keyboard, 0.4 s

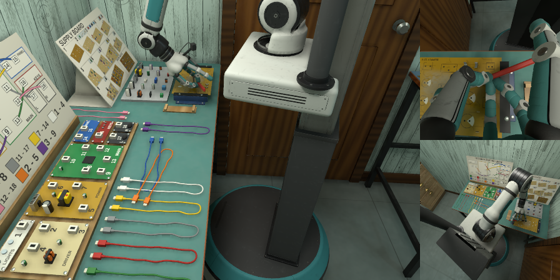R -46 606 1135, 69 72 2, -61 59 -53, 4, tips 0 -6 142, 90 -29 145, 5 12 146, -5 10 146, -90 -29 145. Base. Camera 1461, 1 62 78, 100 -1 0

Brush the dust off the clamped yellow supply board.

> a9 w10 k1 e7 j16 z12 thumb 0 -1 1 index -1 0 1 ring 1 -1 -1
